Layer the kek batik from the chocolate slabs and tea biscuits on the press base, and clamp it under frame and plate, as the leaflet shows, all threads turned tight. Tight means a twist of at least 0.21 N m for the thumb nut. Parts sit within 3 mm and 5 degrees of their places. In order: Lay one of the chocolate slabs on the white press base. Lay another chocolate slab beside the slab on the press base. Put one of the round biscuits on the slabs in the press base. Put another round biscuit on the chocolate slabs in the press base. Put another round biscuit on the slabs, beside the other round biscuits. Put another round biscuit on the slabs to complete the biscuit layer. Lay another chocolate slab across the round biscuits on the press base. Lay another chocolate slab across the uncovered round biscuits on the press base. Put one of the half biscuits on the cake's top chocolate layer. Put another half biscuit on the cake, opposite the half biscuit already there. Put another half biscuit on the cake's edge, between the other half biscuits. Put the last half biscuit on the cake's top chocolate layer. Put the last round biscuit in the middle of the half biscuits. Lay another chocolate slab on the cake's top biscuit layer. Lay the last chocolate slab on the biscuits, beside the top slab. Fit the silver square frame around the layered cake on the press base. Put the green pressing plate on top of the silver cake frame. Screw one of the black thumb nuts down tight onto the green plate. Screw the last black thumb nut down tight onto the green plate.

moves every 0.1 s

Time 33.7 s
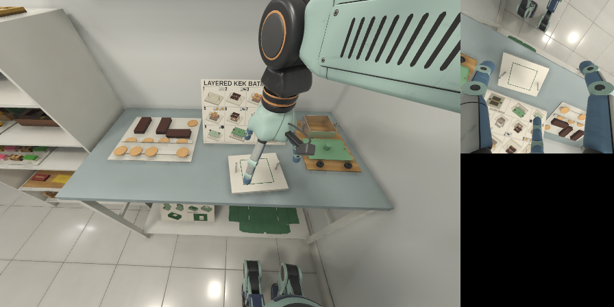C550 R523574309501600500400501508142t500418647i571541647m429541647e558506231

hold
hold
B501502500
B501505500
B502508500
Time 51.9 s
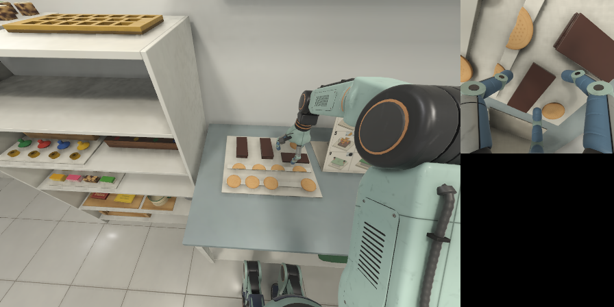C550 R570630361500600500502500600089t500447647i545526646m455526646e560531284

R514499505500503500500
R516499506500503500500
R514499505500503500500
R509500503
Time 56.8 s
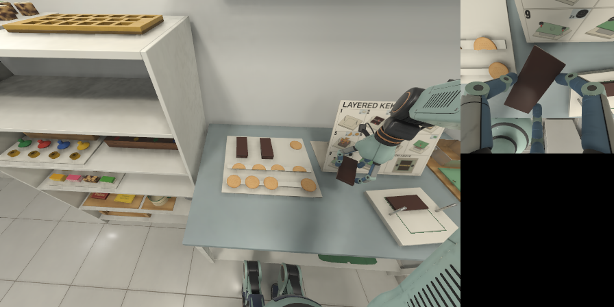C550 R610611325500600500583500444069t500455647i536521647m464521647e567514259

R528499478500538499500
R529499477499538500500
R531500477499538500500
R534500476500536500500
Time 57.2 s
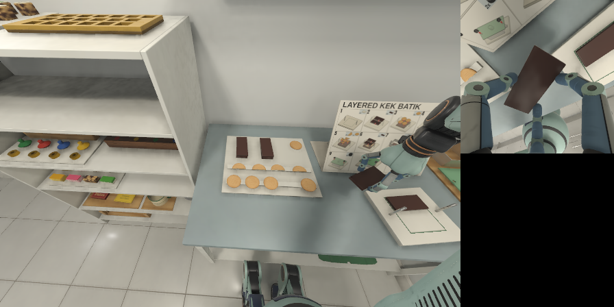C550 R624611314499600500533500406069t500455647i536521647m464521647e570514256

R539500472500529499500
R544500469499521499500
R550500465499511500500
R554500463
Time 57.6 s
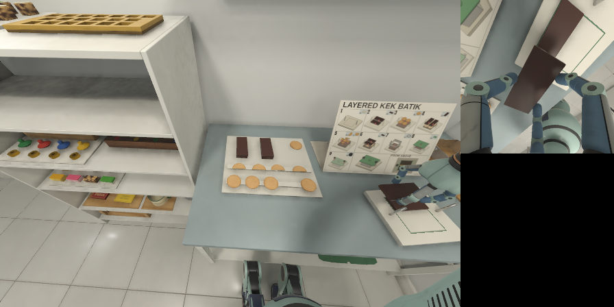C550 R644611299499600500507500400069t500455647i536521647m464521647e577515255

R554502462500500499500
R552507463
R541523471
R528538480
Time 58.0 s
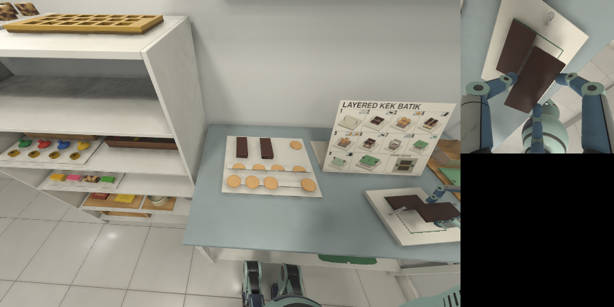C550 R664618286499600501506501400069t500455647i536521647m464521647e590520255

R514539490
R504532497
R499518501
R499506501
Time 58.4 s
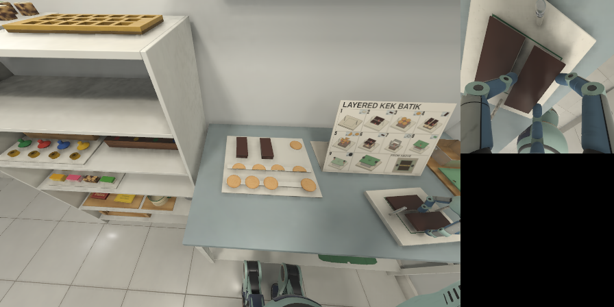C550 R666629284500600500507500400069t500455647i536521647m464521647e597524257

hold
hold
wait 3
R500506500
R500512499
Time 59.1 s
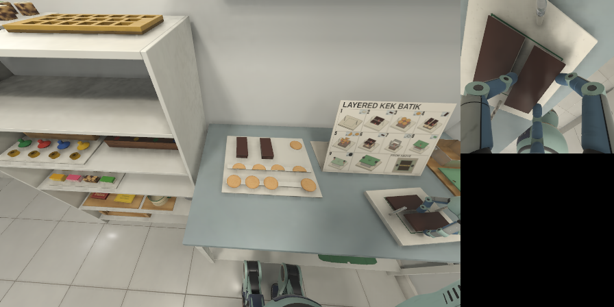C550 R666631284500600500507500400069t500455647i536521647m464521647e597524257

R500512499
R500509500
R500505500
hold
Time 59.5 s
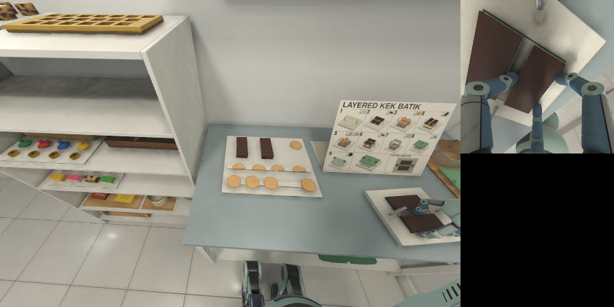C550 R666634284500600500507500400069t500455647i536521647m464521647e598525258

R500500500
hold
Rt500505499i498496499m501496499
Rt500502500i499499500m500499500
Rt500499500i501501500m499501500
Rt500498500i502501500m498501500
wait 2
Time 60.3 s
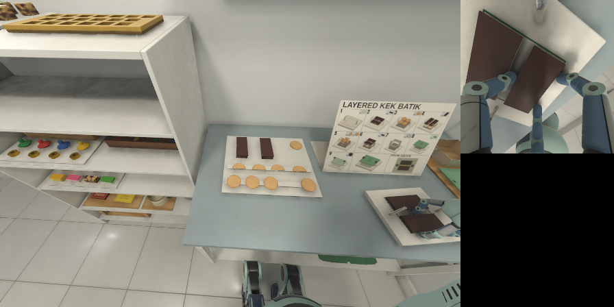C550 R666634284500600500507500400074t500453647i537522647m462522647e598525258

hold
R500482500i500499500m500499500
R498462501t500505499i494496499m506496499
R490450505500497500500t500510499i488493498m512493498
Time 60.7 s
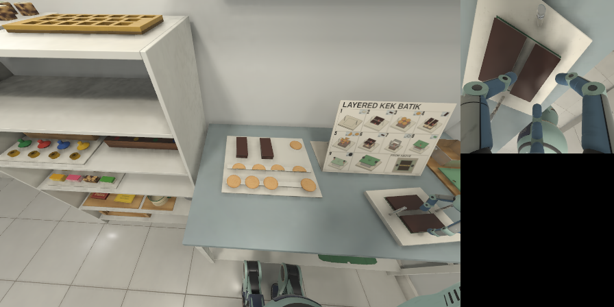C550 R665623284500600500508500400067t500456646i535520646m465520646e595523256

R480451510500492500500t500513498i485492497m515492497
R463466518499488500500t500499501i505503501m495503501
R449484525499486501500
R442495528500483501500i511506502
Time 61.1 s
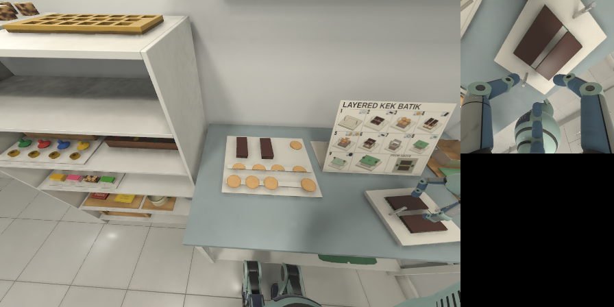C550 R648611293501600500526500403066t500458647i535520646m465520647e581516254

R441499528500482501500
R441500528500482501500
R441500529500481501500
R441501529501481501500
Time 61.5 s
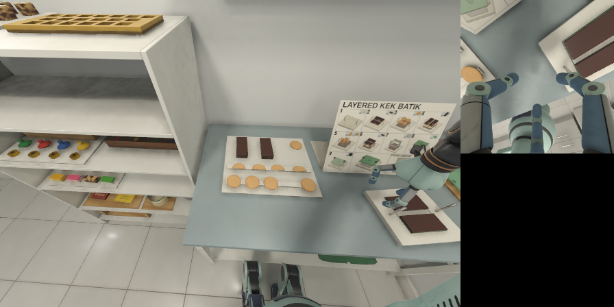C550 R623611305501600499551499414070t500457647i538522647m463522647e568511251

R441501528501481501500
R441501528500481501500
R441501528500482501500
R441504528500483501500
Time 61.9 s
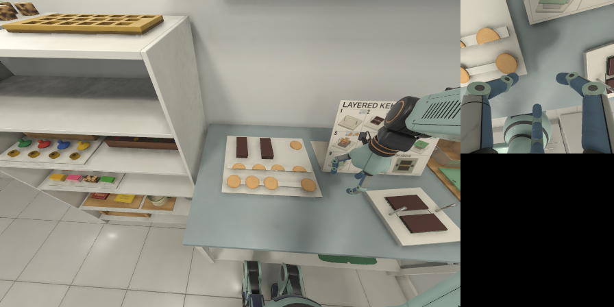C550 R598611317501600499573499431070t500457647i538522647m462522647e561510249

R444509527501484501500
R457524522501487501500
R472539514500491502500
R486541507
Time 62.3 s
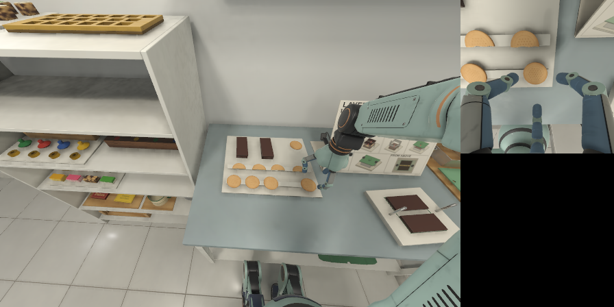C550 R582623324500600499583499445071t500457647i538522647m462522647e560512255

R495533502
R499517500501500500500
R500506499
hold
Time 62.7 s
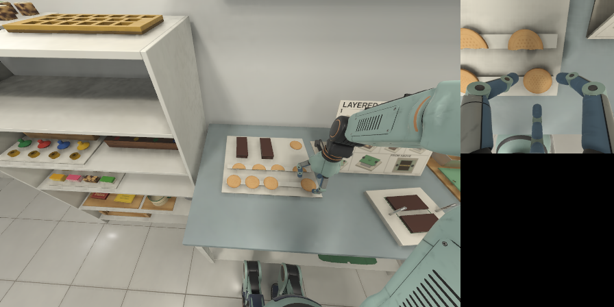C550 R581630325500600500583500445071t500457647i538522647m462522647e561514260

hold
hold
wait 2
R501508501500497500500
R501516501500494500500
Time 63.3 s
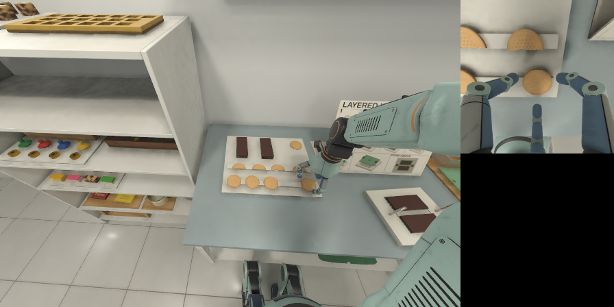C550 R581632325500600500585500447071t500457647i538522647m462522647e561514261

R501517501
R500514500500498500500
hold
R500502500
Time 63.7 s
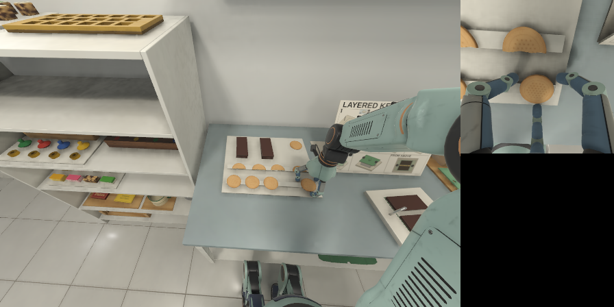C550 R582636325500600500587500450071t500457647i538522647m462522647e562516264

hold
hold
Rt500511500i491494500m509495500
Rt500504499i495497499m505497499
Rt500504500i497498500m503498500
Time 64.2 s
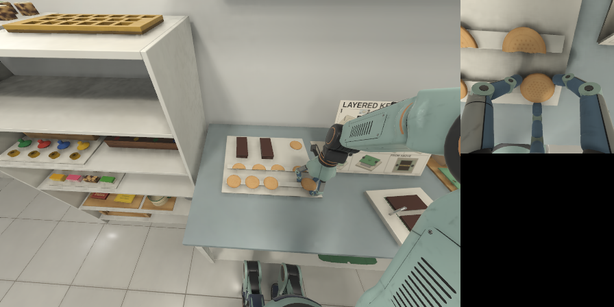C550 R582636325500600500587500450059t500463647i533519647m467519647e562516264

Rt500502500i498499500m502499500
Rt500506499i495497499m505497499
hold
Ri495497499m505497499
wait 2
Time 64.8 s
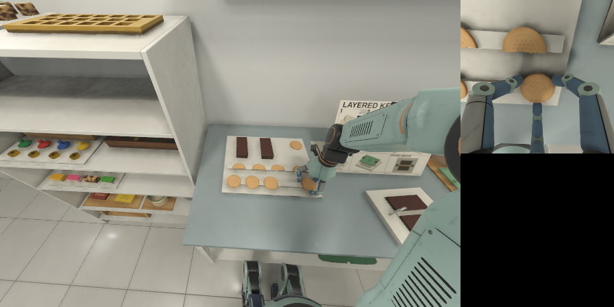C550 R582636325500600500587500450056t500465646i531518646m468518647e562516264

R500492500
R500481500
R500466500
R503455499500503500500
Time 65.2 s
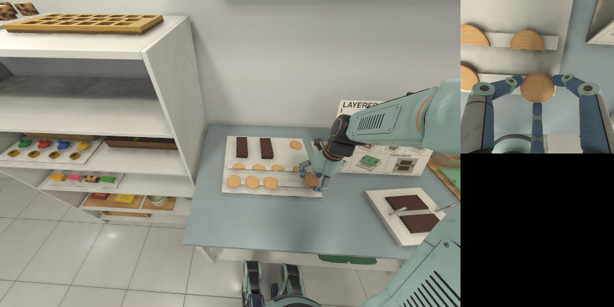C550 R581629325500600500587500450056t500465647i531518647m468518647e561514259

R519452495500511500500
R536458490500521500500
R552475486500527501500
R562491483499530500500
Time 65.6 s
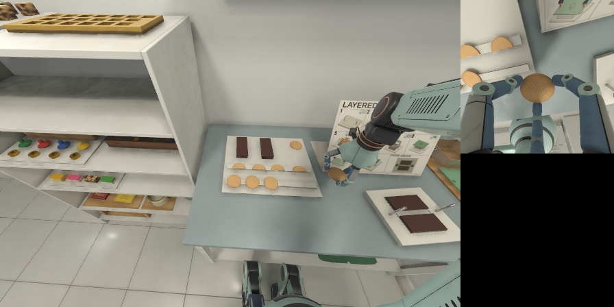C550 R599611320499600501566501425056t500465646i531518647m468518647e561511252

R566499482499531500500
R566501481499532499500
R567501481499533499500
R567502481499533499500
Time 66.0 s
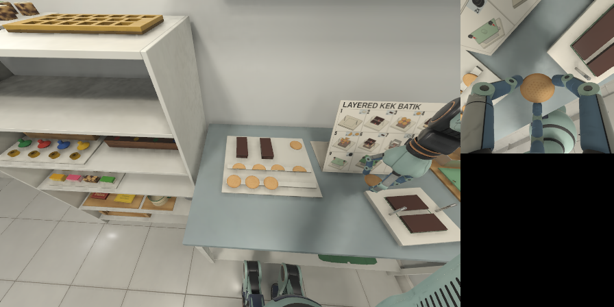C550 R627611312499600500523500403056t500465646i531518647m468518647e570513256

R567503481500532499500
R564505481500530499500
R556518484499526499500
R544532487499521499500
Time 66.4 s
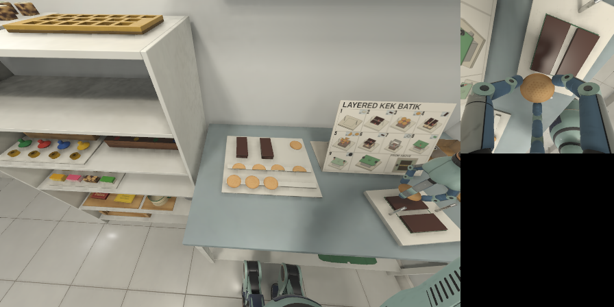C550 R652616305499600500482500402056t500465646i531518647m468518647e585520260

R525536493500512499500
R509533497500505499500
R501520499
R500508500
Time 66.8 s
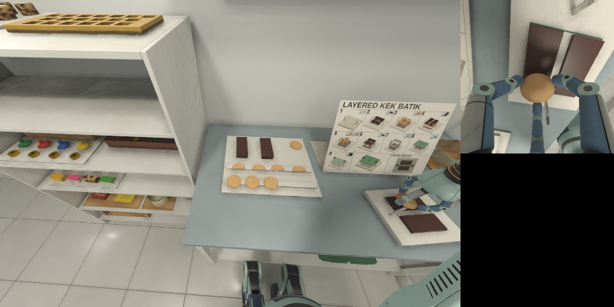C550 R656626303499600500474500403056t500465646i531518647m468518647e592524263

hold
hold
hold
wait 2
R502506500
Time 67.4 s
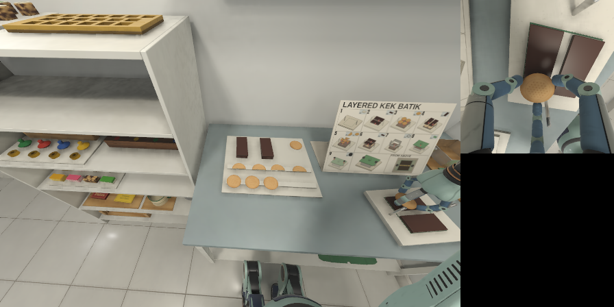C550 R657627303500600500474500403056t500465646i531518647m468518647e592524263

R503511500
R502512500
R501510500
hold
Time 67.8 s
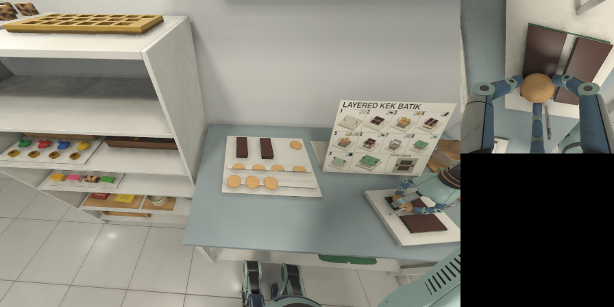C550 R657631303500600500474500403056t500465646i531518647m468518647e594526264

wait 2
Rt500502500i497499500m502498500
Rt500499500i499500500m501500500
Rt500498500i502501500m498501500
Rt500496500i504502500m496502500
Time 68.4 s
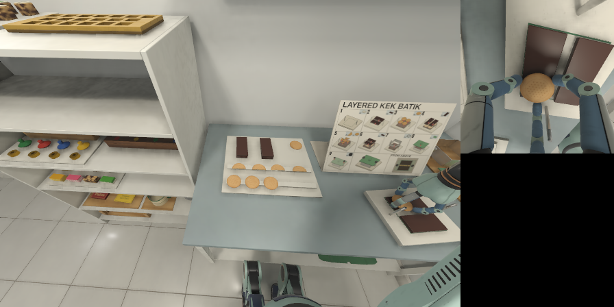C550 R657631303500600500474500403059t500463647i532519647m467519647e594526264

Rt500496500i504502500m496502500
Rm498501500
Rt500498500
hold
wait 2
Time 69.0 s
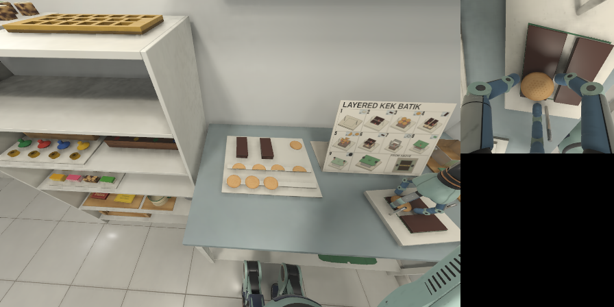C550 R657631303500600500474500403066t500459647i535520647m464520647e594526264

R500481500t500498500i502501500m498501500
R497461500500499500500
R483453503500496500500t500498500i502501500
R466457507500491500500
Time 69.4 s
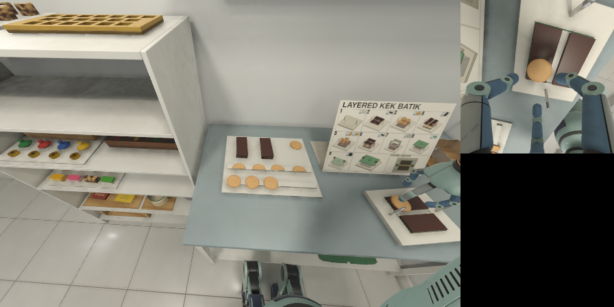C550 R652616304500600500478500402070t500457647i537521647m463521647e588522261

R450473511500486500500
R439489513499483500500
R434498514499481501500
R433500515500479501500
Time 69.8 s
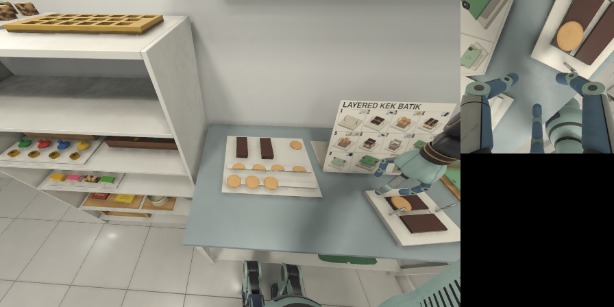C550 R627611310501600500504500400070t500457647i537521647m463521647e572514255

R434500514500478501500
R433500514500478501500
R432500514500478501500
R433500514500477501500
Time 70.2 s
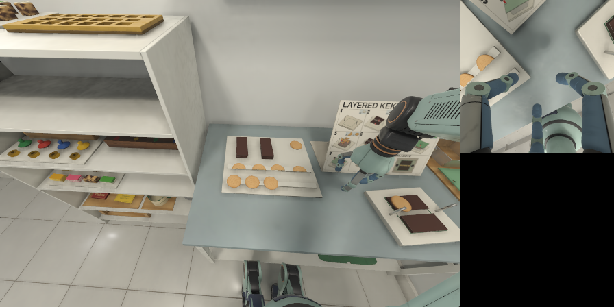C550 R602611315501600500533499405070t500457647i537521647m463521647e561510249

R433501514500477501500
R434501514500478502500
R433500514500479502500
R433501514500479501500
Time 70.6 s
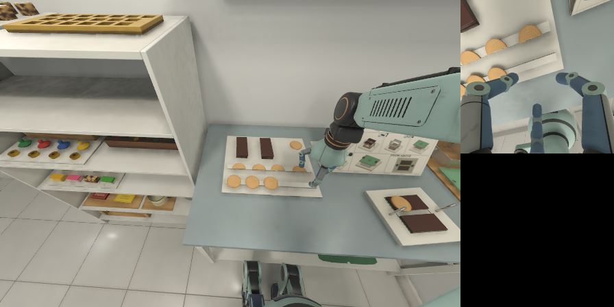C550 R570611321501600500565499424070t500457647i537521647m463521647e556509246

R432503514500480501500
R436508514500481502500
R450524511500485502500
R465540507500489501500
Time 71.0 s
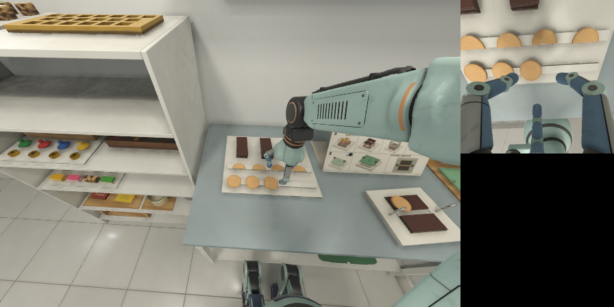C550 R548615326501600500580499441070t500457647i537521647m463521647e554510252

R482542504500494501500
R494533502
R499519500501500501500
hold
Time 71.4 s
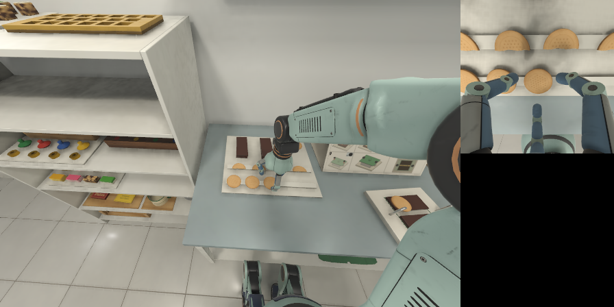C550 R543629327500600500583500445070t500457647i537521647m463521647e552514260

R500501499
hold
hold
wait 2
R501508501500503500500
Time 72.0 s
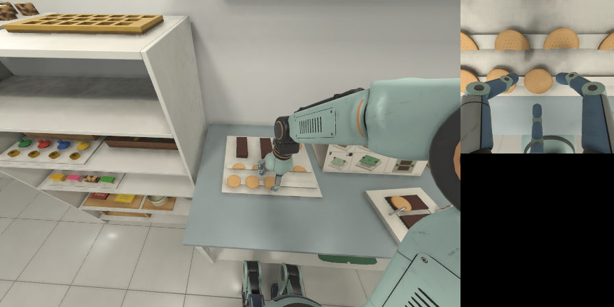C550 R543629327500600500583500445070t500457647i537521647m463521647e552514260

R502516501500505500500
R502517500
R501513500500501500500
R500507500
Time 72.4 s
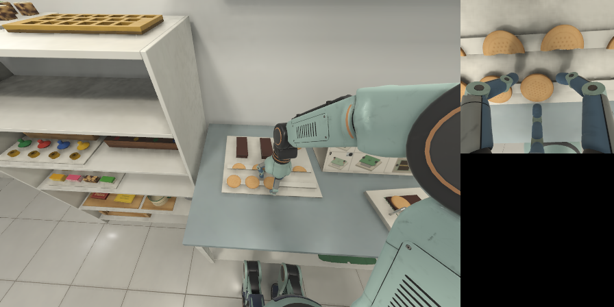C550 R544636327500600500581500441070t500457647i537521647m463521647e552516264

R500502500
hold
hold
Rt500506500i495497500m505497500
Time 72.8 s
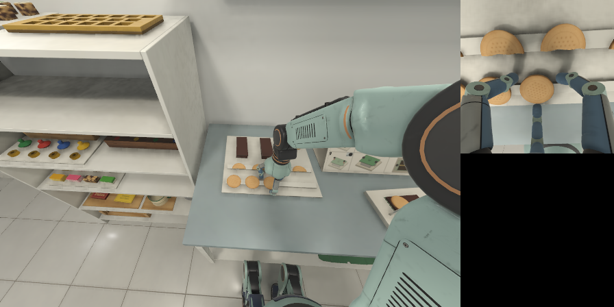C550 R544636327500600500581500441070t500457647i537521647m463521647e552516264

Rt500502500i497499500m503499500
Rt500504499i494497499m506497499
Rt500505500i495497500m505497500
hold
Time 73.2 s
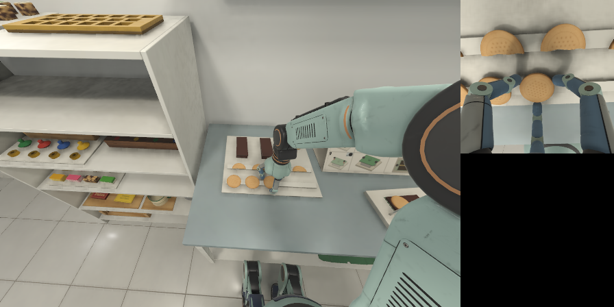C550 R544636327500600500581500441057t500463646i531518647m469518647e552516264

Rt500504500i496498500m504498500
Rt500502499i496498499m504498499
Rt500503499i496497498m505497498
hold
Ri496498499m504497499
hold
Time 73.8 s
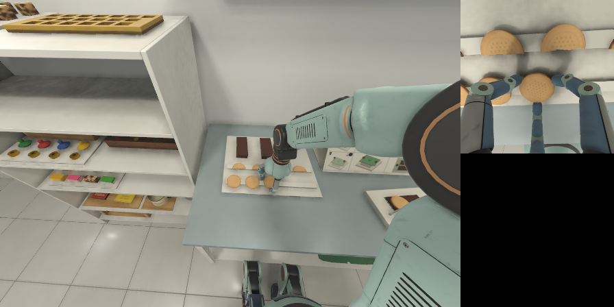C550 R544636327500600500581500441056t500463646i531517646m470518646e552516264

hold
R500492500
R500481500
R500467501
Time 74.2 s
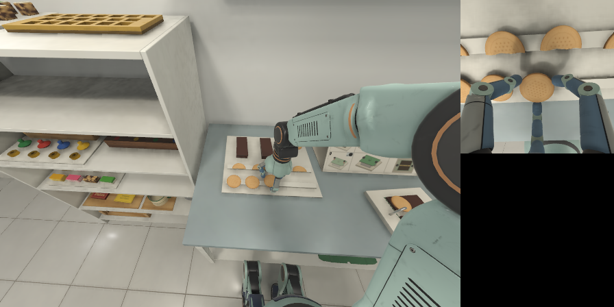C550 R544634327500600500581500441056t500463646i531518646m469518646e552515262

R503456499500502500500
R517453494500508500500
R534457489500516500500
R550473484499521500500
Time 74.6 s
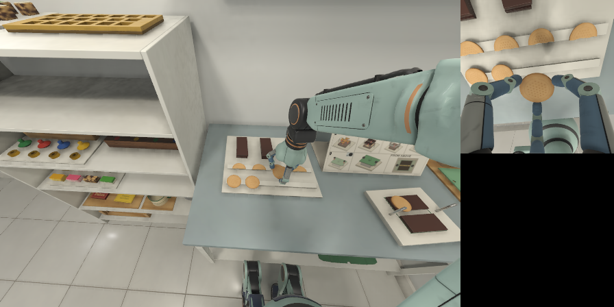C550 R551614325500600501573501432056t500463646i531518646m469518646e554509249

R560490480499523500500
R565499478499524500500
R565500478499525499500
R566501477499526499500
